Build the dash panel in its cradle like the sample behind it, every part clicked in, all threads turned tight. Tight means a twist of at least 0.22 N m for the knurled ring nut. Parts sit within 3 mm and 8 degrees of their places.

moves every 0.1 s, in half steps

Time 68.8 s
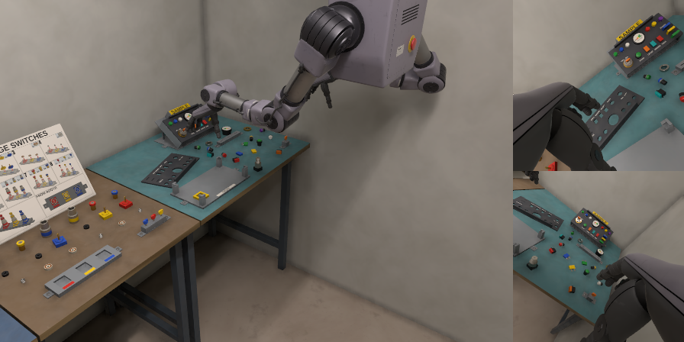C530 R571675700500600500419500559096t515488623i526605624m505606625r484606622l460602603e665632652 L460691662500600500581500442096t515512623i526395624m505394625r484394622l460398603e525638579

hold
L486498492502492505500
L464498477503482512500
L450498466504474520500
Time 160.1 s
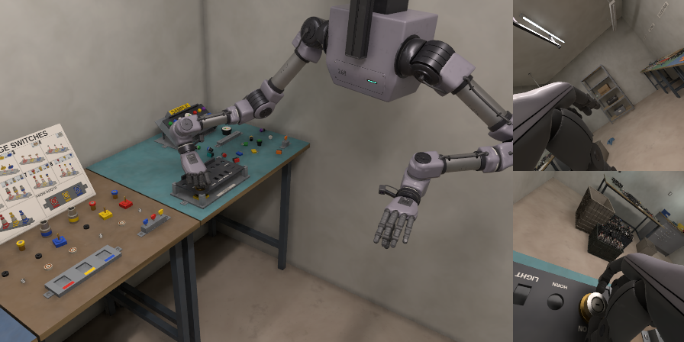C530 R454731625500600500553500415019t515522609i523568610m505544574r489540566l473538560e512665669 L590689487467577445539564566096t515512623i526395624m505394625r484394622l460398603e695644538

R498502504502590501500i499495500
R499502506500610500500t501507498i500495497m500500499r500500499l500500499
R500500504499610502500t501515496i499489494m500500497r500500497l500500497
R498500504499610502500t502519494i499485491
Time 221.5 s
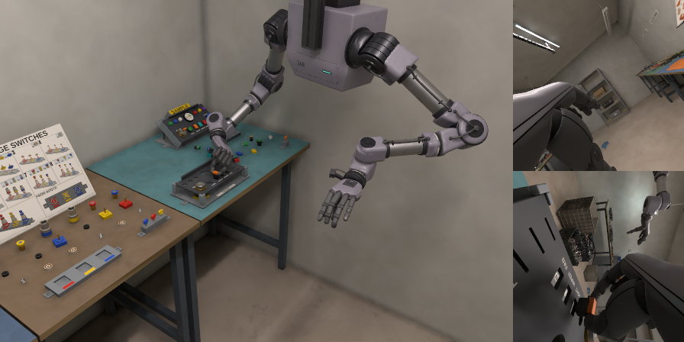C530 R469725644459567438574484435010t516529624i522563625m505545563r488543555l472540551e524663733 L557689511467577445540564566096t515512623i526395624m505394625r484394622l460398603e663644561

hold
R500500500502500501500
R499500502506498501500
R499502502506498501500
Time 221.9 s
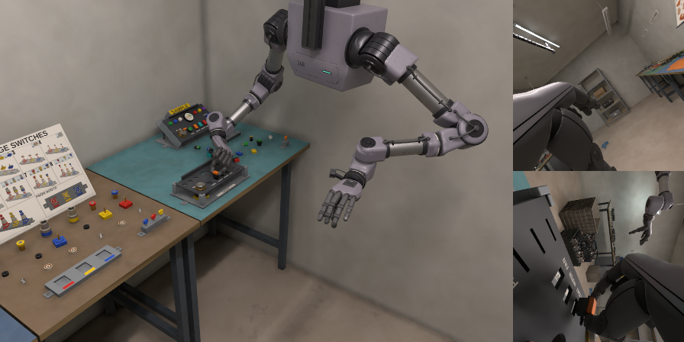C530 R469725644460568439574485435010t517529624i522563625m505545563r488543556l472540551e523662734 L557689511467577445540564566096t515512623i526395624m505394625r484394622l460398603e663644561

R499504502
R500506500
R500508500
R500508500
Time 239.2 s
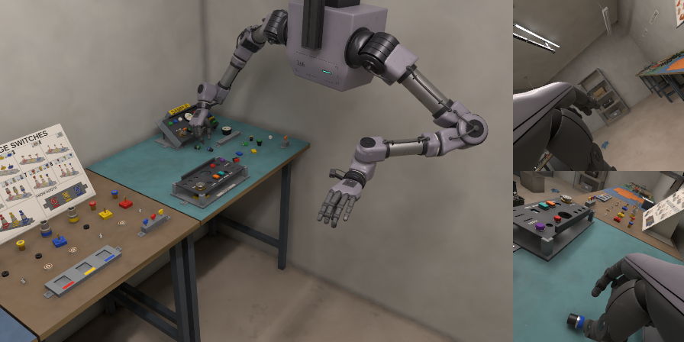C530 R451731728522597490444504417019t515522624i523571626m505543574r489540566l473537559e505626757 L557689511467577445540564566096t515512623i526395624m505394625r484394622l460398603e663644561

R509520509496520500500
hold
hold
hold
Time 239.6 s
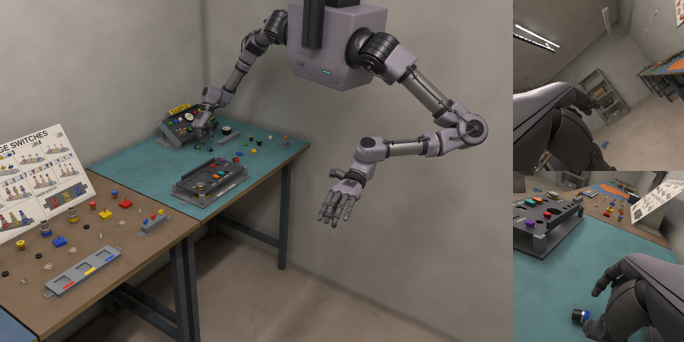C530 R452734729521597484434502425019t515522624i523571626m505543574r489540566l473537559e509629757 L557689511467577445540564566096t515512623i526395624m505394625r484394622l460398603e663644561

R502516501
R504530502499500502500
R504534500
R503528499t500501500i500498500
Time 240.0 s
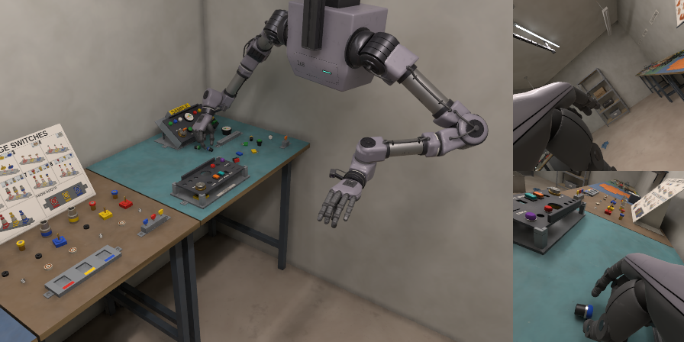C530 R453739729520597484434501425019t515522624i523571626m505543574r489540566l473537559e511636754 L557689511467577445540564566096t515512623i526395624m505394625r484394622l460398603e663644561

R500520500t500504500i499495500
R500514500t500504500
Rt500504500i499495500
Rt500504500i499495500
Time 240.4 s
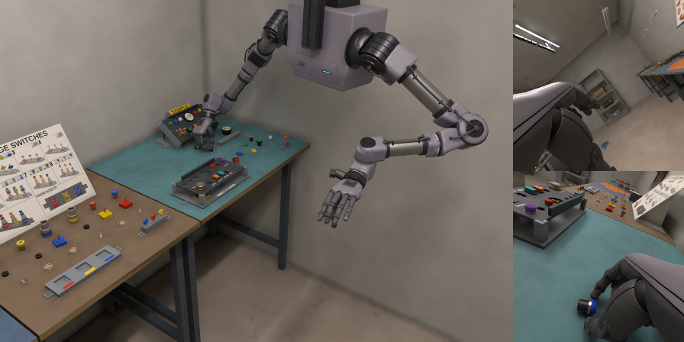C530 R453743729520597484434501425014t515526624i522566626m505543574r489540566l473537559e512640751 L557689511467577445540564566096t515512623i526395624m505394625r484394622l460398603e663644561

R500500500t500504500i499495500
Rt500504500i499494500
Rt500504500i499494500
Rt500499500i500498499
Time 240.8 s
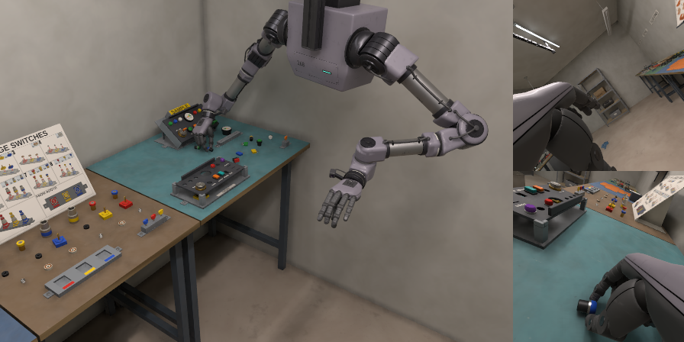C530 R453743729520597484434501425007t515530624i522560626m505543574r489540566l473537559e512640751 L557689511467577445540564566096t515512623i526395624m505394625r484394622l460398603e663644561

Rt501505498i500494497m500500499r500500499
Rt501511497i499489496m500500497r500500497l500500498
Rt502515495i499487495
Rt502514496m500500497r500500497l500500497
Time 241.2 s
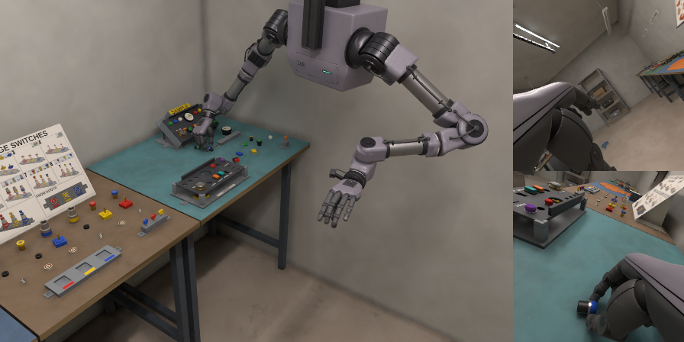C530 R453743729520597484434501425005t514531624i521559625m505543572r489540563l473537558e512640751 L557689511467577445540564566096t515512623i526395624m505394625r484394622l460398603e663644561

Rt503514496i499487495m500500497r500500497
Rm500500497l500500498
Rm500500497r500500497l500500498
Rm500500497r500501497l500500498
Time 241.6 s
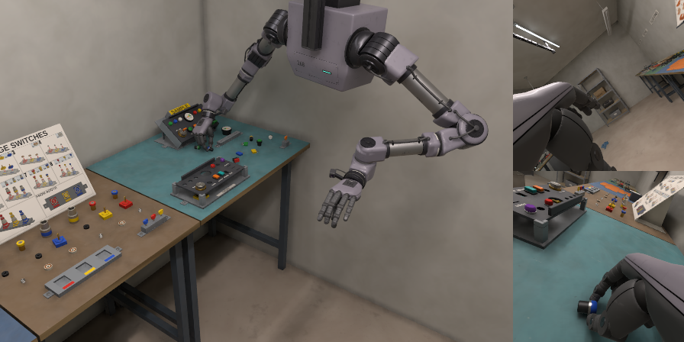C530 R453743729520597484434501425004t514531624i521559625m505543569r489540561l473537555e512640751 L557689511467577445540564566096t515512623i526395624m505394625r484394622l460398603e663644561

R500494500
R500488500m500500497r500501498l500501498
R499484502
R500482500
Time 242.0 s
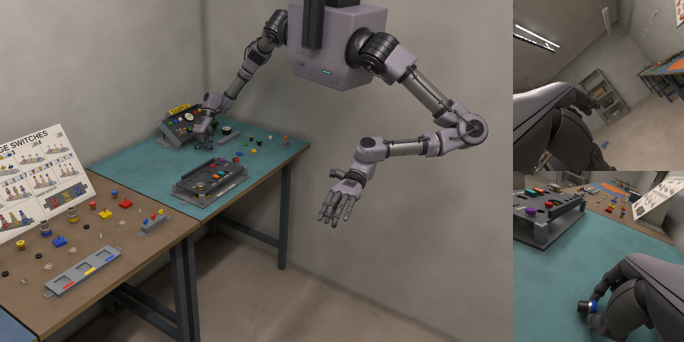C530 R453740729520597484434501425004t514531624i521559625m505544565r488541557l473538553e512637753 L557689511467577445540564566096t515512623i526395624m505394625r484394622l460398603e663644561

R500474500m500501498r500501499l500501499
R498464499500498500500
R490460493504486502500
R483458484506472505500r500501499l500501499
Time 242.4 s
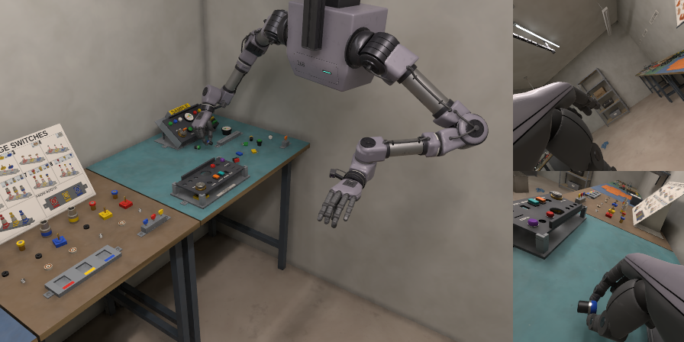C530 R452733729520597486437502422005t514531624i521559625m505544563r488542556l472539552e508627757 L557689511467577445540564566096t515512623i526395624m505394625r484394622l460398603e663644561

R479464473504466511500
R479470469500466515500
R479474464495470520500
R479478460494472523500
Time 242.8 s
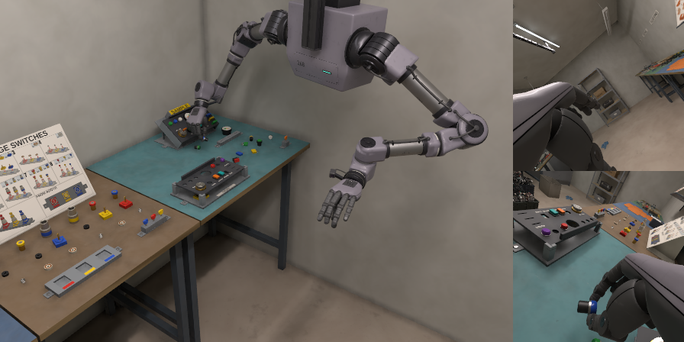C530 R447727722512599491458497409005t514531624i521559625m505545563r488543556l472540551e499619757 L557689511467577445540564566096t515512623i526395624m505394625r484394622l460398603e663644561

R480480453491476524500
R481480450488478527500
R487480446485482528500
R492482441484486530500
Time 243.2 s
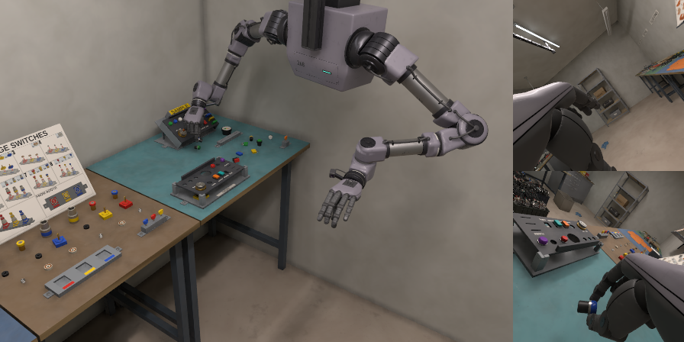C530 R443722711494598483476482405005t514531624i521559625m505545563r488543556l472540551e498618757 L557689511467577445540564566096t515512623i526395624m505394625r484394622l460398603e663644561

R497484444481490531500
R502484444480494530500
R505486445479500532500
R507488451481504531500t505514496
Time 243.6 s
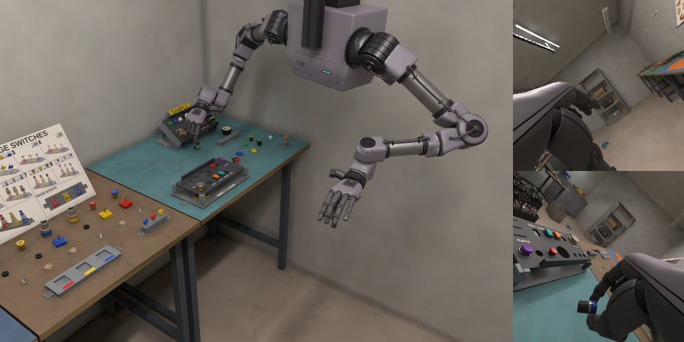C530 R442718698473591469486464408005t514531624i521559625m505545563r488543556l472540551e504623758 L557689511467577445540564566096t515512623i526395624m505394625r484394622l460398603e663644561

R510490454481508531500
R511490457481514531500
R514494460482518529500
R511494461485520528500
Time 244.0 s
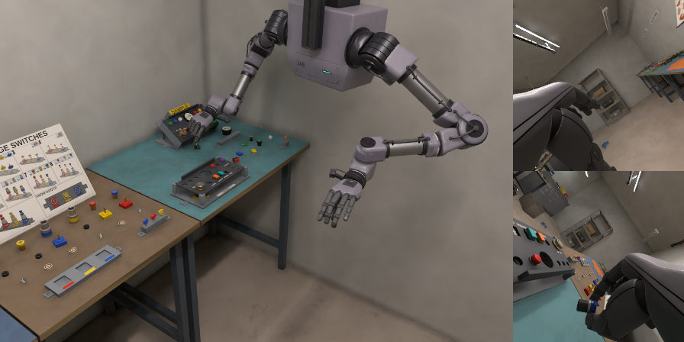C530 R443716688450578461487449415005t516531624i521559625m505545563r488543556l472540551e517633757 L557689511467577445540564566096t515512623i526395624m505394625r484394622l460398603e663644561

R510496465488522525500
R509498467490524526500
R508500468493528525500t502514496
R506500468494530522500
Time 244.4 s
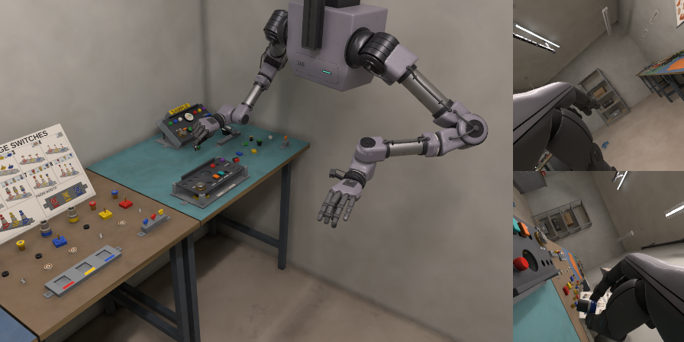C530 R444715681430563467483440422005t516531624i521559625m505545563r488543556l472540551e532645750 L557689511467577445540564566096t515512623i526395624m505394625r484394622l460398603e663644561

R501500463497530521500
R500502456500530520500
R497502448501532518500
R494504440503534517500
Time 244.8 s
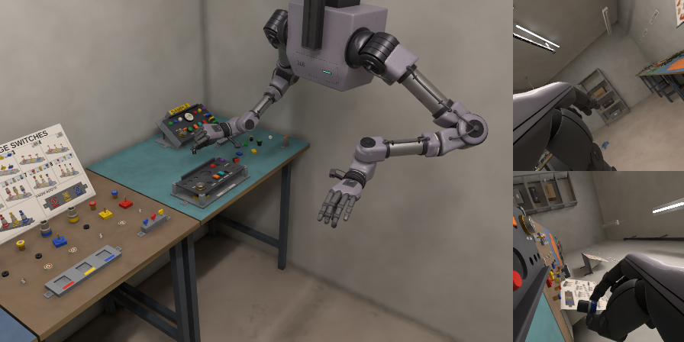C530 R444715673416551484474435428005t515531624i521559625m505545563r488543556l472540551e544657738 L557689511467577445540564565096t515512623i526395624m505394625r484394622l460398603e663644561

R491504428507534514500
R493508415514532508500
R497512411523526504500
R498514413529518500500
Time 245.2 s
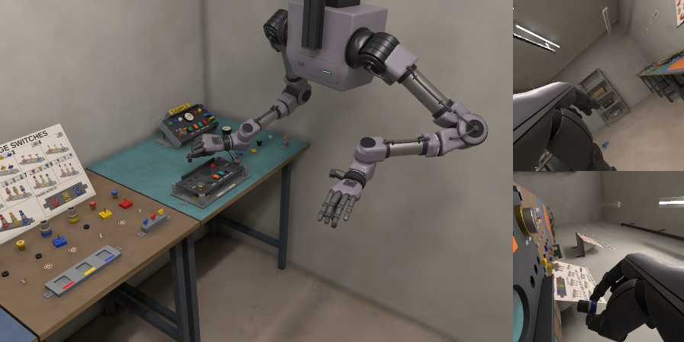C530 R442716656411545510462440430005t515531624i521559625m505545563r488543556l472540551e553671714 L557689511467577445540564565096t515512623i526395624m505394625r484394622l460398603e663644561

R501516426534510498500
R504518438537502497500
R507522451539496496500
R508524464537492497500
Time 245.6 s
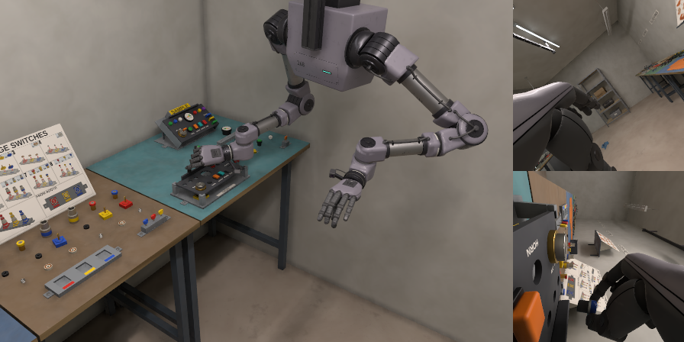C530 R443720643413542525458460419005t515531624i521559625m505545563r488543556l472540551e554675700 L557689511467577445540564565096t515512623i526395624m505394625r484394622l460398603e663644561

R508530473535492496500
R509534480529492494500
R506522492517494497500
hold
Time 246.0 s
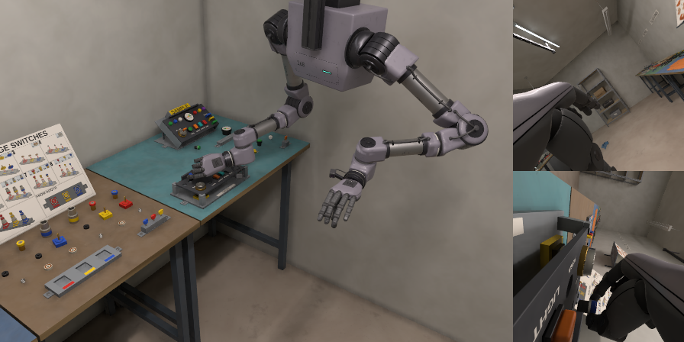C530 R445725638412539529461478411005t515531624i521559625m505545563r488543556l472540551e552676697 L557689511467577445540564565096t515512623i526395624m505394625r484394622l460398603e663644561

R500502500
hold
hold
R499500502498500499500
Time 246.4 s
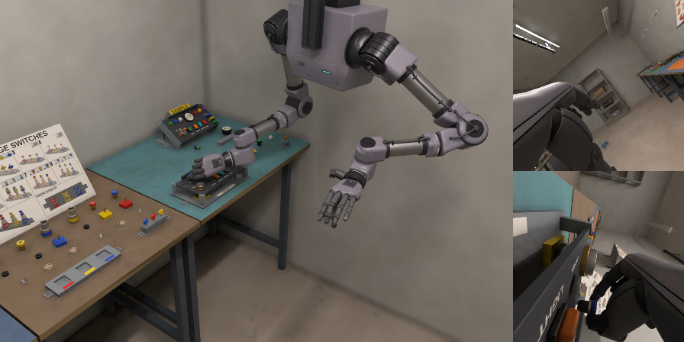C530 R445725638412538529462479410005t515531624i521559625m505545563r488543556l472540551e552676697 L557689511467577445540564566096t515512623i526395624m505394625r484394622l460398603e663644561

R497500503496500498500
R495502502495500498500
R495504502495500498500
R497504501
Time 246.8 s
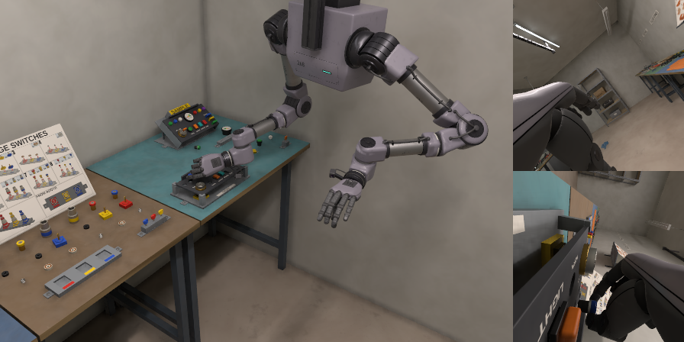C530 R444726639413541527461476411005t515531624i521559625m505545563r488543556l472540551e551676699 L557689511467577445540564566096t515512623i526395624m505394625r484394622l460398603e663644561

R498504499
R500506500
R500506500
R500508500
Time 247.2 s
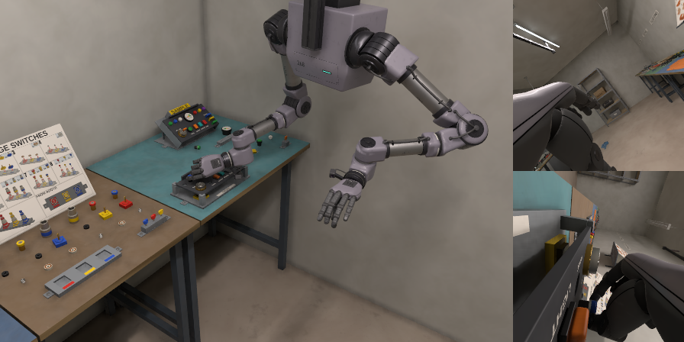C530 R444727639413541527461476411005t515531624i521559625m505545563r488543556l472540551e551677698 L557689511467577445540564566096t515512623i526395624m505394625r484394622l460398603e663644561

R500508500
R502506501
R500502500
hold
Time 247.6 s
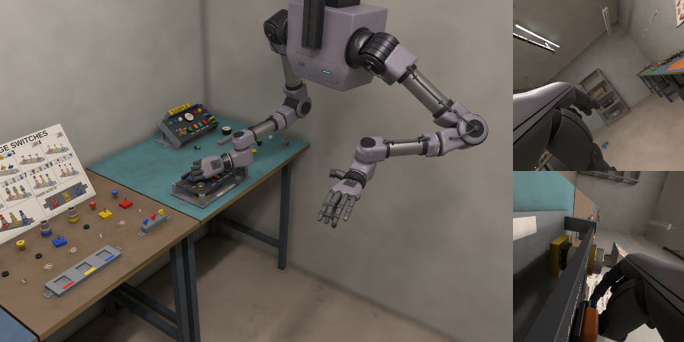C530 R444728639413541527461476411005t514531624i521559625m505545563r488543556l472540551e551677697 L557689511467577445540564566096t515512623i526395624m505394625r484394622l460398603e663644561

hold
R500504500
R500508500
R500508500
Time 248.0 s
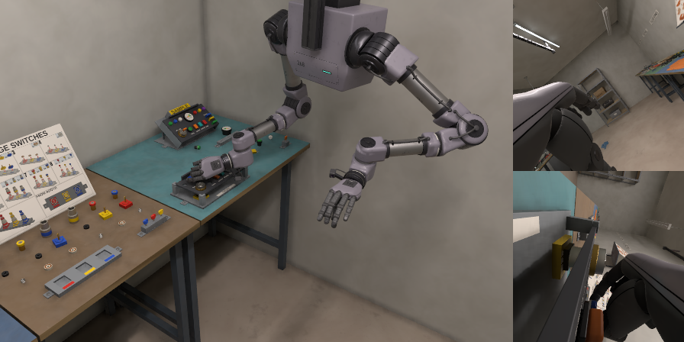C530 R444729639413541527461476411005t514531624i521559625m505545563r488543556l472540551e551677697 L557689511467577445540564566096t515512623i526395624m505394625r484394622l460398603e663644561

Rt502510498i499490497
Rt501504499i500497499
Rt500499500i500500499
Ri500501500
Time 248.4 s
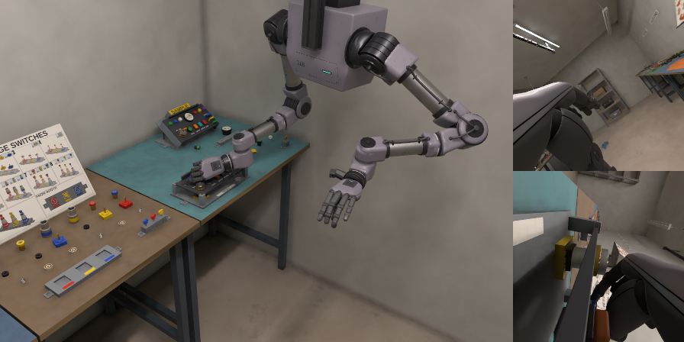C530 R444730639413541527461476411007t514530624i522560625m505545563r488543556l472540551e551677696 L557689511467577445540564566096t515512623i526395624m505394625r484394622l460398603e663644561

Rt500499500
Ri500501500
Rt500497500i500503500
Rt501494500i501507500m500499503r500499503l500499502
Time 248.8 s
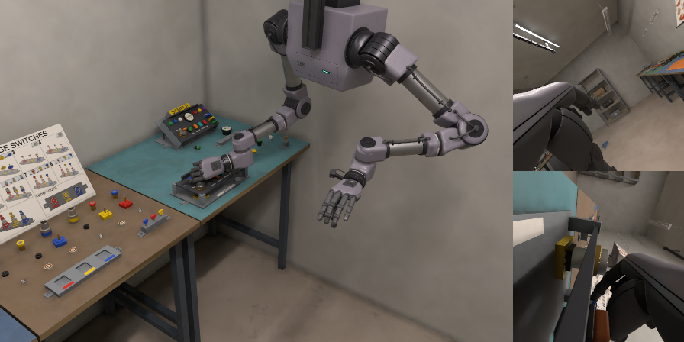C530 R444730639413541527461476411009t514528624i522561625m505545563r488543556l472540551e551677696 L557689511467577445540564566096t515512623i526395624m505394625r484394622l460398603e663644561

Rm500499507r500499505l500498505
Rt501497500m500499508r500499505l501498506
Rt500500501i500502500m500500506r500499506l500499505
Rt500501500m500500505r500499505l500500504
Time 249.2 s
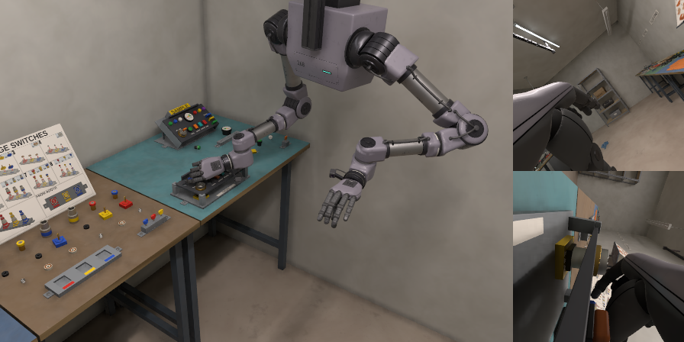C530 R444730639413541527461476411017t515523624i522568626m505543570r488542561l473538556e551677696 L557689511467577445540564566096t515512623i526395624m505394625r484394622l460398603e663644561

Rr500499504
hold
Rr500499501
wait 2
R500492500
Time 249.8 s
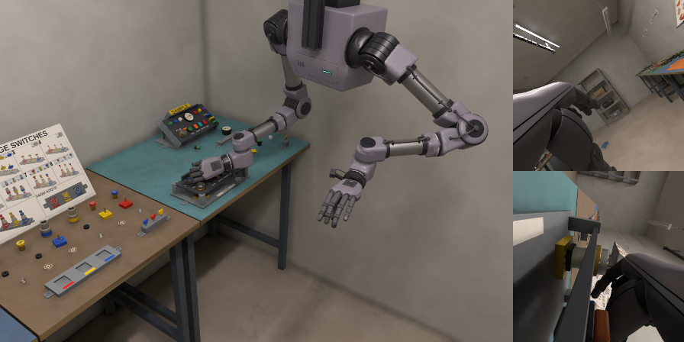C530 R444730639413541527461476411016t515524624i522568626m505543574r489540566l473538559e551677696 L557689511467577445540564566096t515512623i526395624m505394625r484394622l460398603e663644561

R500482500
R500474500
R501470503t500498500i500502500
R499466522499500497500
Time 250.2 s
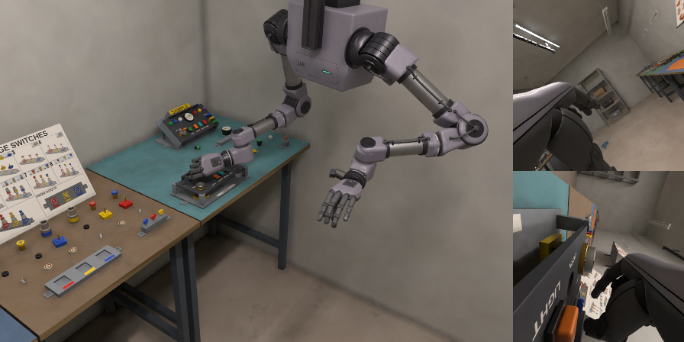C530 R444725639413541527461476411017t515524624i522569626m505543574r489540566l473538559e551676700 L557689511467577445540564566096t515512623i526395624m505394625r484394622l460398603e663644561

R497466545i500502500
R498472572498498495500
R499482588499498493500
R499488598501498494500
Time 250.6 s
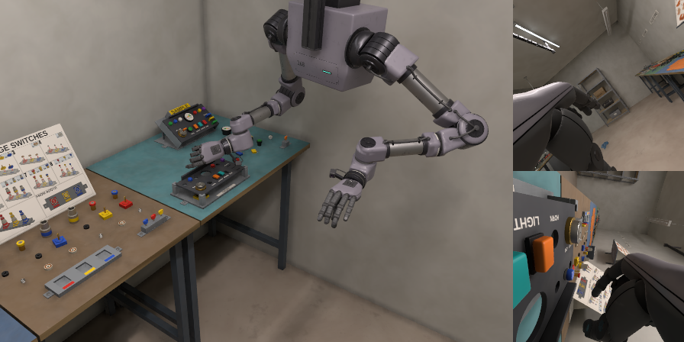C530 R444719650414544526461477411019t515523624i523571626m505543574r489540566l473538559e545670720 L557689511467577445540564566096t515512623i526395624m505394625r484394622l460398603e663644560

R498490600500498496500
R499494603498498495500
R498498600
R498498600499500497500
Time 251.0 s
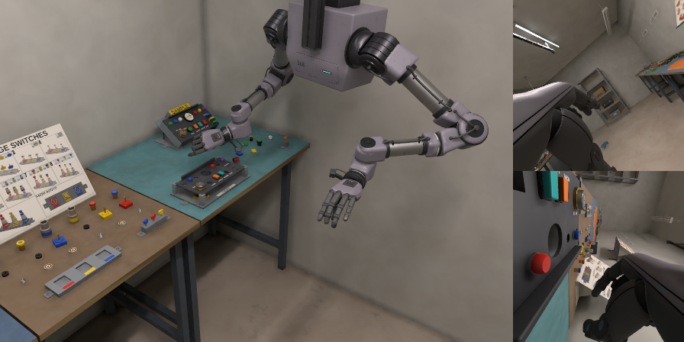C530 R443718672416548524462478410019t515523624i523571626m505543574r489540566l473538559e535655742 L557689511466577445540564566096t515512623i526395624m505394625r484394622l460398603e663643560

R499500603500500496500
R498500605500500496500
R499500603500500496500
R500504601
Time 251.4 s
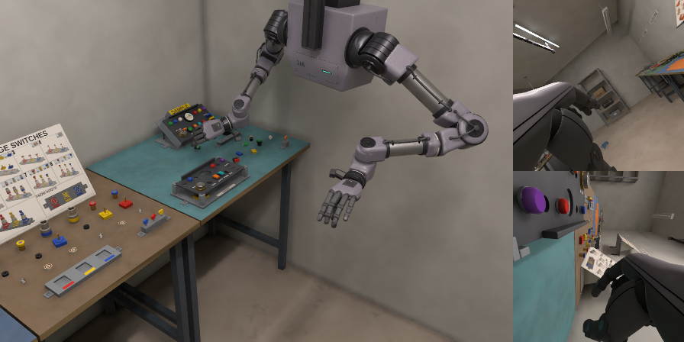C530 R443718697417552523462479410019t515523624i523571626m505543574r489540566l473538559e524636755 L557689511466577445540564566096t515512623i526395624m505394625r484394622l460398603e663644560

R500508601500502496500
R500512601500500496500
R499516598500500496500
R501526595501500494500
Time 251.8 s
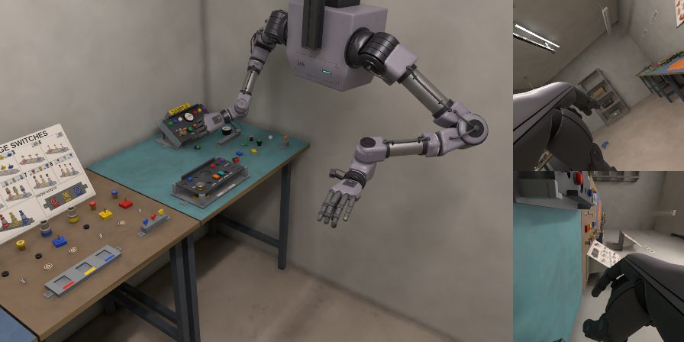C530 R443720718419554522462479410019t515523624i523571626m505543574r489540566l473538559e518625760 L557689511466577445540564566096t515512623i526395624m505394625r484394622l460398603e663644560

R500534581501500494500
R499542559500500496500
R500542533499500497500
R500528513
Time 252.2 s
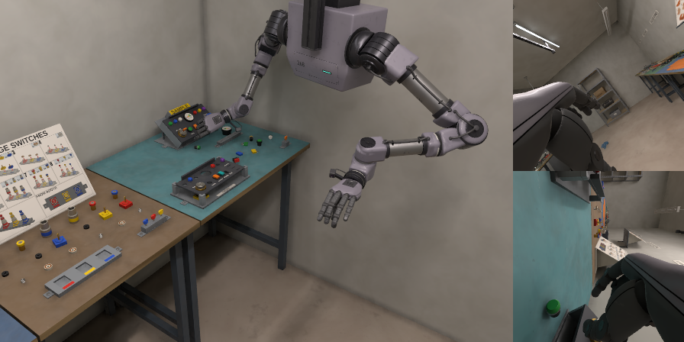C530 R442728732421557521462481410019t515523624i523571626m505543574r489540566l473538559e524631758 L557689511467577445540564566096t515512623i526395624m505394625r484394622l460398603e663644561

R501510503
hold
hold
R503520499500502500500
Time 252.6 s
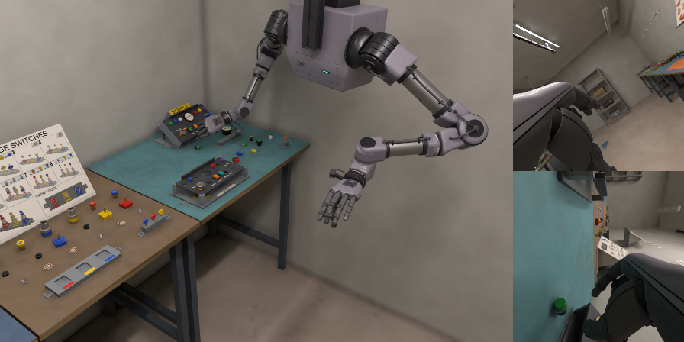C530 R443730732421557521461481410019t515523624i523571626m505543574r489540566l473538559e526633758 L557689511467577445540564566096t515512623i526395624m505394625r484394622l460398603e663644561

R503540499
R503548497500502500500
R500544500t500501500i500498500
R499532502t500505500i500495500
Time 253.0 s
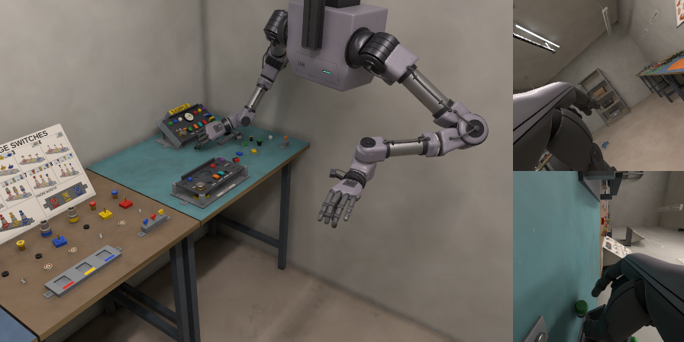C530 R443739732421557522460481410019t515523624i523570626m505543574r489540566l473538559e532645751 L557689511467577445540564566096t515512623i526395624m505394625r484394622l460398603e663644561

R500522500
R500512500t500504500i500495500
R500504500t500504500i500496500
hold
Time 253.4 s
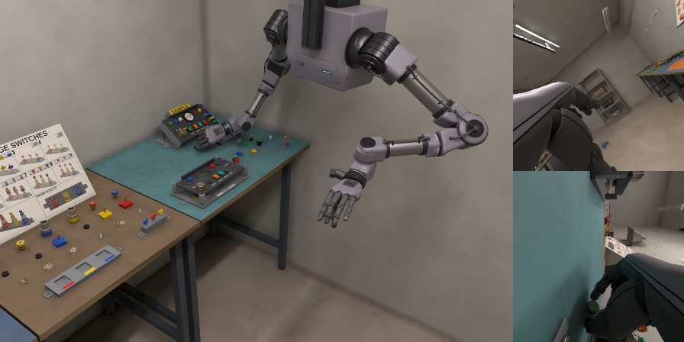C530 R443742732421557522460481410010t515528624i522564626m505543574r489540566l473538559e533649748 L557689511467577445540564566096t515512623i526395624m505394625r484394622l460398603e663644561

Ri500497499
Rt500507499i499492498m500500498r500501498l500500498
Rt500501500i500497500m500500501r500500501l500499500
Rt500501500i500499500m500500501r500500501
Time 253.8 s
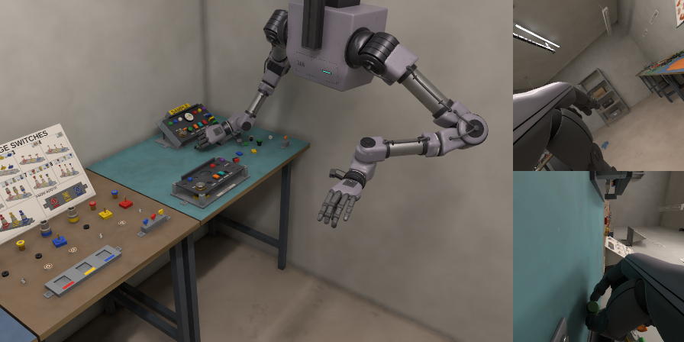C530 R443742732421557522460481410006t515531624i522561625m505543573r489540565l473538558e533648748 L557689511467577445540564566096t515512623i526395624m505394625r484394622l460398603e663644561

Rt501506498i499495498m500500499r500500499l500500499
Rt501512497i499489496m500500497r500500497l500500497
Rt502513496i499488496m500500497
Rt502513496i499488496m500500497r500500497l500500498
